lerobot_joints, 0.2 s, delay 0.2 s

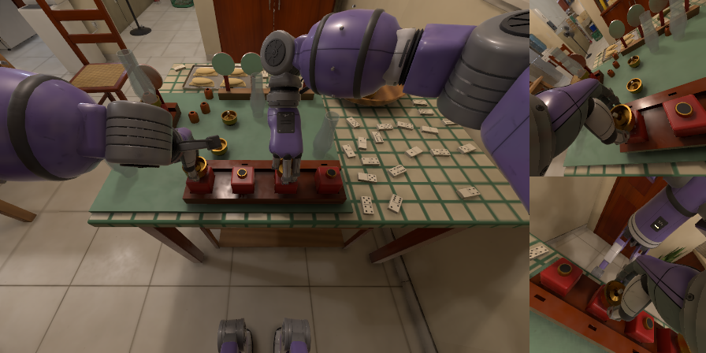R joints 121 18 -103 76 125 -98 -125, 451 -53 120, 0 1 -100, -100 -2 0, 45, tips 14 17 124, 24 79 125, 6 77 125, -10 40 63. L joints 126 53 -110 135 44 -85 106, 452 167 120, 0 0 -100, -96 -29 0, 46, tips 15 -16 124, 24 -78 125, 6 -76 124, -10 -40 63. Torso joints 376. Base. Head 0 56. Camera 174 0 483, 57 0 -82, 0 -100 0
{"right_j1.pos": 121.1, "right_j2.pos": 17.6, "right_j3.pos": -103.3, "right_j4.pos": 76.2, "right_j5.pos": 124.8, "right_j6.pos": -98.5, "right_j7.pos": -124.5, "right_grip.pos": 47, "right_thumb_x.pos": 14.0, "right_thumb_y.pos": 17.5, "right_thumb_z.pos": 123.9, "right_index_x.pos": 23.7, "right_index_y.pos": 78.5, "right_index_z.pos": 125.1, "right_middle_x.pos": 6.2, "right_middle_y.pos": 77.3, "right_middle_z.pos": 124.7, "right_ring_x.pos": -9.7, "right_ring_y.pos": 40.1, "right_ring_z.pos": 63.0, "left_j1.pos": 125.6, "left_j2.pos": 52.8, "left_j3.pos": -110.2, "left_j4.pos": 135.4, "left_j5.pos": 44.2, "left_j6.pos": -85.2, "left_j7.pos": 106.0, "left_grip.pos": 48, "left_thumb_x.pos": 15.2, "left_thumb_y.pos": -16.1, "left_thumb_z.pos": 124.1, "left_index_x.pos": 23.6, "left_index_y.pos": -77.7, "left_index_z.pos": 125.1, "left_middle_x.pos": 5.8, "left_middle_y.pos": -75.9, "left_middle_z.pos": 124.4, "left_ring_x.pos": -9.8, "left_ring_y.pos": -40.4, "left_ring_z.pos": 63.0, "t1.pos": 375.8, "forward.pos": 0.0, "left.pos": 0.0, "turn_left.pos": 0.0, "pan.pos": -0.1, "tilt.pos": 55.6}

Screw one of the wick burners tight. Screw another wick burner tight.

{"right_j1.pos": 121.9, "right_j2.pos": 32.2, "right_j3.pos": -104.2, "right_j4.pos": 88.5, "right_j5.pos": 130.4, "right_j6.pos": -71.9, "right_j7.pos": -88.1, "right_grip.pos": 32, "right_thumb_x.pos": 18.0, "right_thumb_y.pos": 50.3, "right_thumb_z.pos": 114.9, "right_index_x.pos": 21.7, "right_index_y.pos": 57.5, "right_index_z.pos": 121.1, "right_middle_x.pos": 6.1, "right_middle_y.pos": 59.4, "right_middle_z.pos": 119.8, "right_ring_x.pos": -9.7, "right_ring_y.pos": 40.7, "right_ring_z.pos": 58.2, "left_j1.pos": 133.3, "left_j2.pos": 66.1, "left_j3.pos": -118.9, "left_j4.pos": 130.0, "left_j5.pos": 55.8, "left_j6.pos": -44.7, "left_j7.pos": 46.9, "left_grip.pos": 32, "left_thumb_x.pos": 17.4, "left_thumb_y.pos": -48.9, "left_thumb_z.pos": 115.2, "left_index_x.pos": 21.6, "left_index_y.pos": -57.8, "left_index_z.pos": 121.0, "left_middle_x.pos": 5.7, "left_middle_y.pos": -59.1, "left_middle_z.pos": 120.3, "left_ring_x.pos": -9.8, "left_ring_y.pos": -40.4, "left_ring_z.pos": 59.4, "t1.pos": 376.6, "forward.pos": 0.2, "left.pos": 0.2, "turn_left.pos": 0.0, "pan.pos": -0.1, "tilt.pos": 55.5}
